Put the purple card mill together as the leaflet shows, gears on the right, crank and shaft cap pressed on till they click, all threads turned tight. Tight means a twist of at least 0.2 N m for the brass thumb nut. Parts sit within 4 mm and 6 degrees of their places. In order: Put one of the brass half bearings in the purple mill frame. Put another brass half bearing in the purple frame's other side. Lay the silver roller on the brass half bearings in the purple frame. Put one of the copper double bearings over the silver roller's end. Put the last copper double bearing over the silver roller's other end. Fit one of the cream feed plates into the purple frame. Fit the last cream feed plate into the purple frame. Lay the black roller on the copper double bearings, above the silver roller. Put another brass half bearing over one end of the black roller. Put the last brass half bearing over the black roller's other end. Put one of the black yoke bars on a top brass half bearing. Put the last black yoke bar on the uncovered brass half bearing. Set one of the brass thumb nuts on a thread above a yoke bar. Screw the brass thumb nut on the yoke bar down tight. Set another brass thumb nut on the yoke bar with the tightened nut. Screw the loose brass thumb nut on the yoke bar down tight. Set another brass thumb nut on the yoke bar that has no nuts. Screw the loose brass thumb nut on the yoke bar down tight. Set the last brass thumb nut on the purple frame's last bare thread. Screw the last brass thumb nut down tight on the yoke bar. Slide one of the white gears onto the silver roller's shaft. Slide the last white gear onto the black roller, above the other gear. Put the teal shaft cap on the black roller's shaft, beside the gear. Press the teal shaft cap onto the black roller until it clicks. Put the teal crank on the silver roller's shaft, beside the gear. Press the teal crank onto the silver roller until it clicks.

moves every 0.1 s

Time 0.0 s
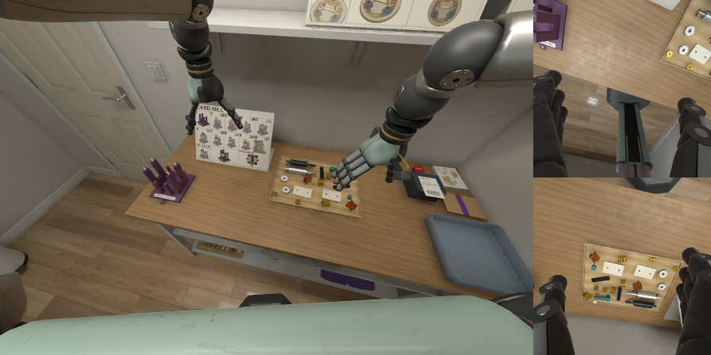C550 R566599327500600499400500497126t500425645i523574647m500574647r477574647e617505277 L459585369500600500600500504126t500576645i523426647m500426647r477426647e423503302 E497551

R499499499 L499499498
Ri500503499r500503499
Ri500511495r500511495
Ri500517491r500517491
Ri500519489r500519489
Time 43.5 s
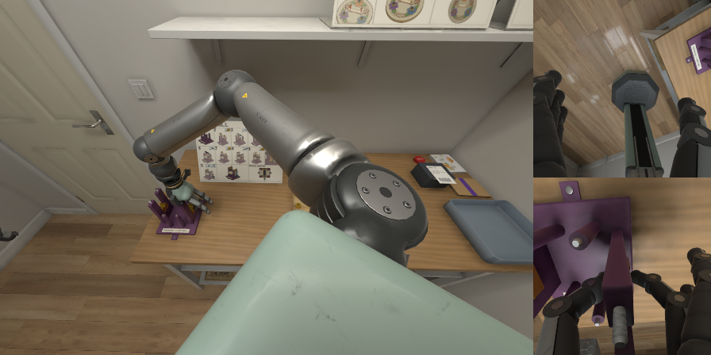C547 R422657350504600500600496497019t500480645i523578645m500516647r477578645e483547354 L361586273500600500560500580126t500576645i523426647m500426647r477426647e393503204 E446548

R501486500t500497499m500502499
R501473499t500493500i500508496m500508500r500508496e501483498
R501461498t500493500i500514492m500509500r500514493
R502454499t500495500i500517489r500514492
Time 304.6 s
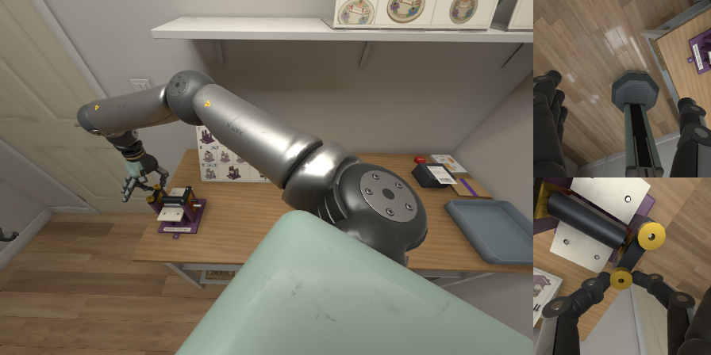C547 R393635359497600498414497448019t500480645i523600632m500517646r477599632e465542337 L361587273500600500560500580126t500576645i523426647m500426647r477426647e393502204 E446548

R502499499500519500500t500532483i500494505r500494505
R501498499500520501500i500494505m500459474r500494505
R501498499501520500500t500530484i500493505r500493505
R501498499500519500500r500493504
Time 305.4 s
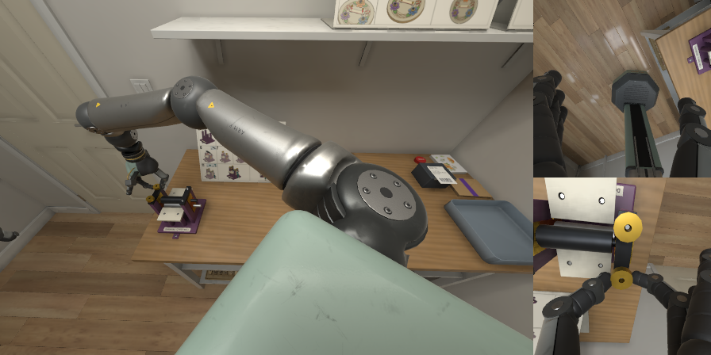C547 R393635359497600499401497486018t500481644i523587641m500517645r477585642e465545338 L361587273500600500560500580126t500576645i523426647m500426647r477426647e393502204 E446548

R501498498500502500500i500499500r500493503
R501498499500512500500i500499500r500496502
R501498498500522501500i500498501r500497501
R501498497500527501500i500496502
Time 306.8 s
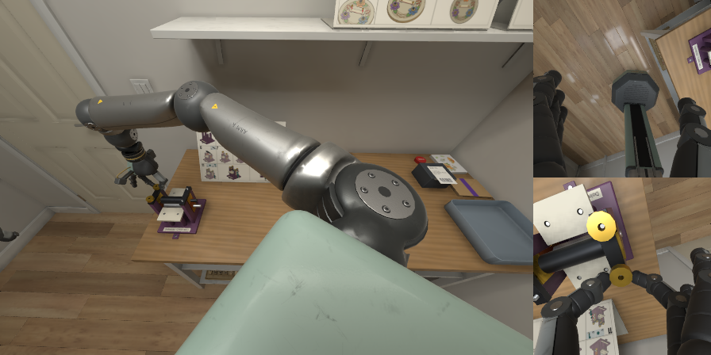C547 R393634360497600501403497525021t500478645i523581644m500517646r477578645e465547338 L361586273500600499560500580126t500576645i523426647m500426647r477426647e393502204 E446548

R500496495500468500500t500501499m500500499e497491495
R501497497500461500500t500499499i500499500m500502499e497491495
R502497498500462500500t500498499m500503499
R502500499500476500500
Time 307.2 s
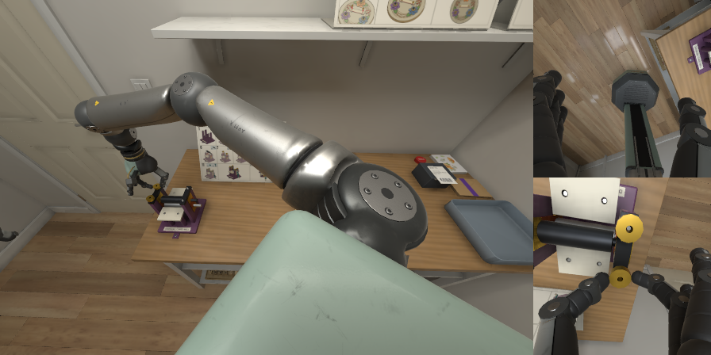C547 R393633359497600499404496473024t500477644i523580644m500519645r477578645e466543338 L361586273500600500560500580126t500576645i523426647m500426647r477426647e393502204 E446548

R502503499m500502500
R502502499500499500500
Ri500509495m500502501r500510495
Rt500499501i500514492m500503501r500514492
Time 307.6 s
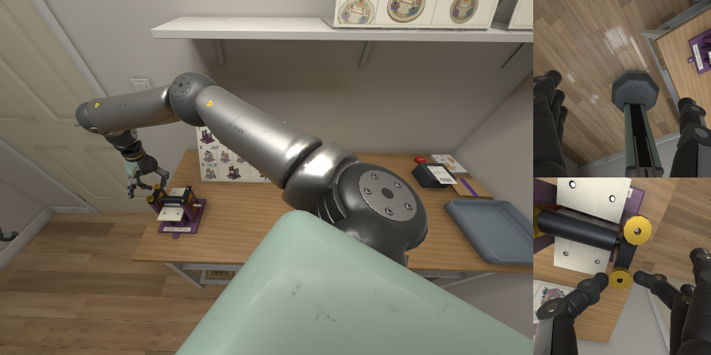C547 R393634359497600499406496466027t500476644i523582644m500521645r477579644e466543338 L361586273500600500560500580126t500576645i523426647m500426647r477426647e393502204 E446548

Ri500514492m500503501r500514492
Rt500499501i500511492r500513491
Rr500510493
Rt500503500i500508493m500497500r500510492
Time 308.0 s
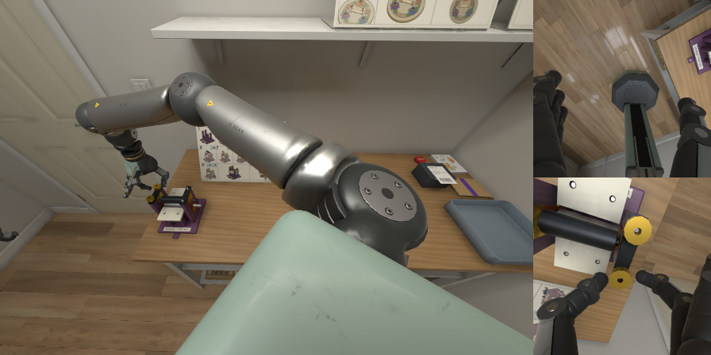C547 R393634359497600499406496467031t500474645i523595636m500523646r477596634e466543338 L361586273500600500560500580126t500576645i523426647m500426647r477426647e393502204 E446548

R503500500500499499500t500505500m500496500
hold
R502499499500500500500t500505500m500496500
R502499498t500505500m500496500
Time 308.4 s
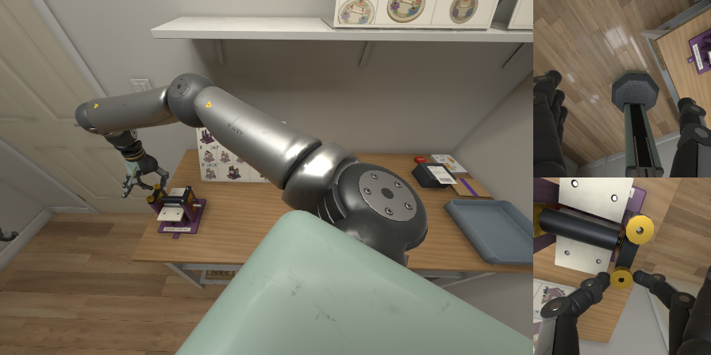C547 R393634359497600499406497466023t500478645i523599632m500520646r477602629e465543337 L361586273500600500560500580126t500576645i523426647m500426647r477426647e393502204 E446548

Rt500499500m500496500
Rt500499500m500499501
Rt500512496i500502499m500484494r500499501
R502499499500505500500t500525489i500499501m500468483r500497503
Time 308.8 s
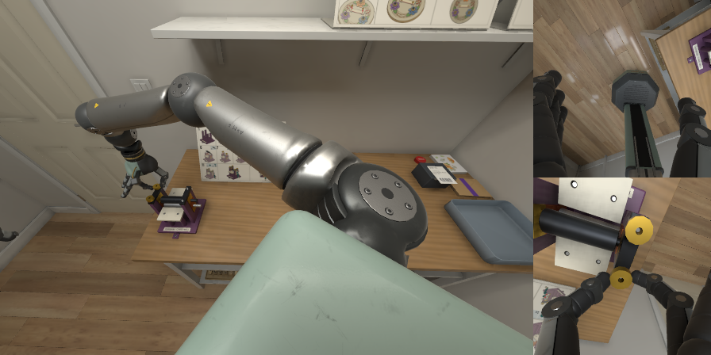C547 R393634359497600499406497467019t500479645i523600631m500516646r477602629e465543337 L361586273500600500560500580126t500576645i523426647m500426647r477426647e393502204 E446548

R502499499500512500500t500533483i500495504m500458472r500495504
R502499499500512500500i500494505r500494505
R502499499500506500500i500494505m500458472r500494505
Ri500494505r500494505
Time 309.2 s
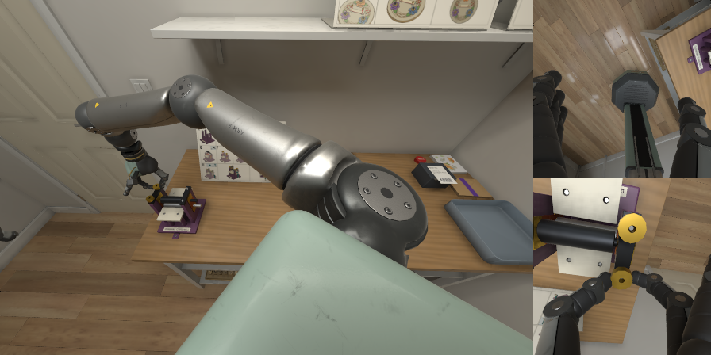C547 R393634359497600499402497479017t500481644i523594636m500516646r477596635e465544337 L361586273500600500560500580126t500576645i523426647m500426647r477426647e393502204 E446548

Ri500494504r500493505
Rr500493504
Ri500497502r500493504
Ri500496502r500493504
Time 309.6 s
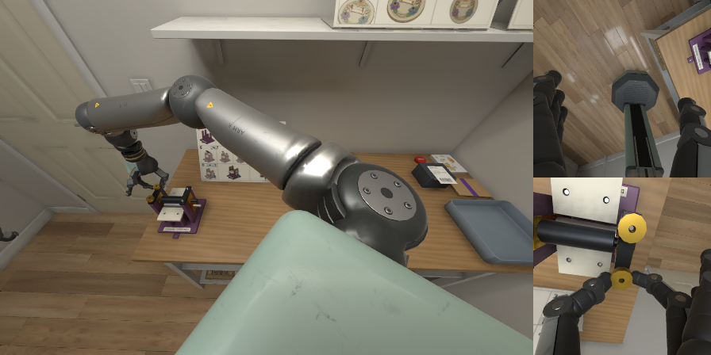C547 R393634359497600499402497479017t500481644i523589640m500516646r477588640e465544338 L361586273500600500560500580126t500576645i523426647m500426647r477426647e393502204 E446548

R502498499i500496502r500493504
hold
R501498499i500496502r500494503
Ri500495502r500495503
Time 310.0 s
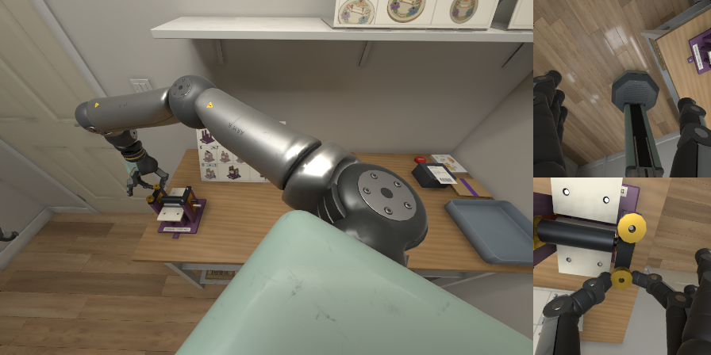C547 R393634359497600499402497479017t500481644i523584642m500516646r477581644e465544337 L361586273500600500560500580126t500576645i523426647m500426647r477426647e393502204 E446548

hold
R502498499500503500500i500496502
R502498499501512500500i500497501
R502498499501521500500
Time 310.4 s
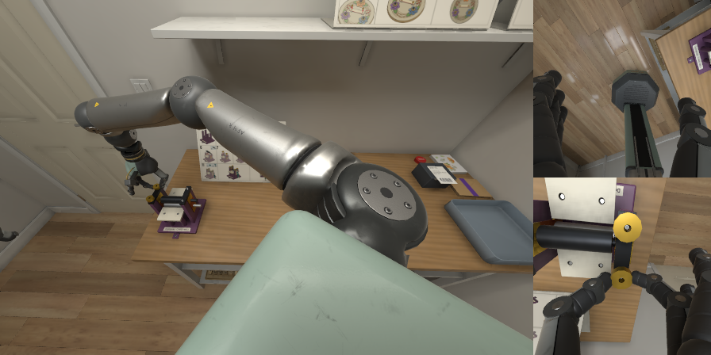C547 R393634359497600500400498490017t500481644i523579645m500516646r477578645e465545338 L361586273500600500560500580126t500576645i523426647m500426647r477426647e393502204 E446548

R502498499500524501500
R501498499500523501500
R501498499500515500500
hold
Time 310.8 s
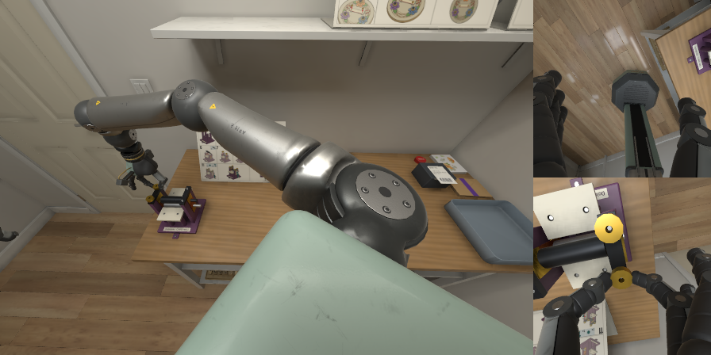C547 R393634359497600501401497516017t500481644i523578645m500516646r477578646e465547338 L361586273500600500560500580126t500576645i523426647m500426647r477426647e393502204 E446548

hold
Rt500524489m500466481
R501498499500502500500t500508497m500487495
Rt500499500m500500501
R502498499500500500500m500501500
